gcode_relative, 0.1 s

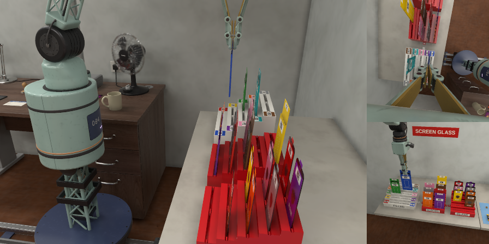R 716 -79 369, 2 -1 -100, -100 -1 -2, 1. Base. Camera 731 -1137 535, -16 90 -40, 99 17 0

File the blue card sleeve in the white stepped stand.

G91 G1 X-5.5 Y8.0 Z-21.3 A0.0 B0.0 C0.0 S0.1
